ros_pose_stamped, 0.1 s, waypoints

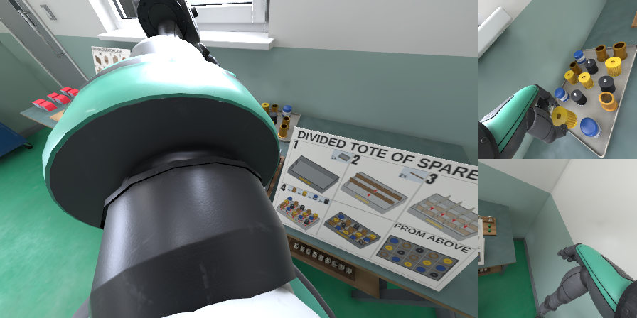R 418 -311 526, 0 0 -100, 100 0 0, 96, tips 15 -12 123, 21 106 124, 4 106 125, -13 107 122, -28 104 102. L 242 795 137, 0 1 -100, -98 -18 0, 21, tips 15 -22 125, 16 -71 125, 6 -43 66, -9 -40 59, -21 -40 53. Base. Head 71 48. Camera 63 74 532, 15 63 -76, 94 -33 -8
right_pose: {position: {x: 0.4179, y: -0.3107, z: 0.5264}, orientation: {x: 0.706, y: 0.708, z: 0.000, w: 0.003}}
right_gripper: {position: 0.0960}
right_thumb: {thumb_x: 0.0150, thumb_y: -0.0120, thumb_z: 0.1231}
right_index: {index_x: 0.0211, index_y: 0.1056, index_z: 0.1242}
right_middle: {middle_x: 0.0040, middle_y: 0.1063, middle_z: 0.1253}
right_ring: {ring_x: -0.0125, ring_y: 0.1067, ring_z: 0.1216}
right_little: {little_x: -0.0281, little_y: 0.1044, little_z: 0.1022}
left_pose: {position: {x: 0.2418, y: 0.7945, z: 0.1375}, orientation: {x: -0.769, y: 0.640, z: 0.003, w: 0.001}}
left_gripper: {position: 0.0206}
left_thumb: {thumb_x: 0.0149, thumb_y: -0.0217, thumb_z: 0.1246}
left_index: {index_x: 0.0156, index_y: -0.0713, index_z: 0.1254}
left_middle: {middle_x: 0.0062, middle_y: -0.0433, middle_z: 0.0660}
left_ring: {ring_x: -0.0093, ring_y: -0.0397, ring_z: 0.0589}
left_little: {little_x: -0.0210, little_y: -0.0396, little_z: 0.0532}
base: {forward: 0.0000, left: 0.0000, turn_left: 0.000}
head: {pan: 1.234, tilt: 0.844}

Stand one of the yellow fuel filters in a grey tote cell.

right_pose: {position: {x: 0.4173, y: -0.3095, z: 0.5270}, orientation: {x: 0.707, y: 0.708, z: -0.001, w: 0.001}}
right_thumb: {thumb_x: 0.0149, thumb_y: -0.0120, thumb_z: 0.1231}
left_pose: {position: {x: 0.1485, y: 0.7461, z: 0.1437}, orientation: {x: -0.648, y: 0.762, z: 0.001, w: -0.001}}
left_gripper: {position: 0.0060}
left_thumb: {thumb_x: 0.0157, thumb_y: -0.0329, thumb_z: 0.1222}
left_index: {index_x: 0.0168, index_y: -0.0605, index_z: 0.1228}
left_middle: {middle_x: 0.0062, middle_y: -0.0443, middle_z: 0.0630}
left_ring: {ring_x: -0.0094, ring_y: -0.0398, ring_z: 0.0574}
left_little: {little_x: -0.0208, little_y: -0.0402, little_z: 0.0524}
base: {forward: 0.0000, left: -0.0003, turn_left: -0.001}
head: {pan: 1.223, tilt: 0.847}
